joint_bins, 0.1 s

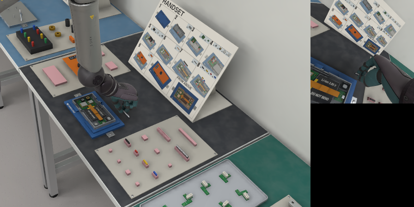R joints 16 67 -1 110 -19 -37 7, 514 -81 67, 5 5 -100, 100 -6 5, 0, tips 15 38 124, 24 53 126, 7 54 125, -10 40 63, -21 40 57. Torso joints 864. Base. Camera -64 -952 979, 48 59 -64, 81 -58 7

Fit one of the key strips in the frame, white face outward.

120 130 130 137 140 118 126 0 128 128 128 128 128 128 128 128 128 128 128 128 128 128 128 128 128 128 128
